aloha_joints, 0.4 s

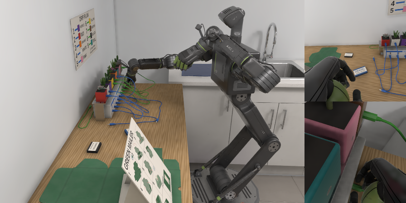R joints 65 30 -56 63 29 -98 135, 646 -351 21, 43 8 -90, -27 -94 -21, 10, tips 16 29 106, 17 65 108, 7 43 69, -10 41 60, -22 40 54. L joints 135 75 -91 124 97 -83 76, 393 248 336, 11 -41 -90, -96 -27 0, 9, tips 17 -30 107, 18 -64 108, 6 -43 74, -10 -40 66, -21 -39 60. Torso joints 434. Base. Camera 729 1534 764, -14 -90 -41, -99 15 -1
[2.351, 1.305, -1.585, 2.159, 1.696, -1.451, 1.333, 0.09, 0.017, -0.030, 0.107, 0.018, -0.064, 0.108, 0.006, -0.043, 0.074, -0.010, -0.040, 0.066, -0.021, -0.039, 0.060, 1.143, 0.531, -0.982, 1.092, 0.504, -1.718, 2.358, 0.10, 0.016, 0.029, 0.106, 0.017, 0.065, 0.108, 0.007, 0.043, 0.069, -0.010, 0.041, 0.060, -0.022, 0.040, 0.054, 0.434, 0.000, 0.000, 0.000]

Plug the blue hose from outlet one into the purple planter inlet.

[2.352, 1.303, -1.585, 2.157, 1.698, -1.452, 1.333, 0.09, 0.017, -0.030, 0.107, 0.018, -0.064, 0.108, 0.006, -0.043, 0.074, -0.010, -0.040, 0.066, -0.021, -0.039, 0.060, 1.135, 0.600, -1.017, 1.223, 0.534, -1.718, 2.375, 0.09, 0.017, 0.030, 0.106, 0.017, 0.064, 0.108, 0.006, 0.043, 0.074, -0.010, 0.041, 0.065, -0.022, 0.039, 0.058, 0.433, 0.000, 0.000, 0.000]
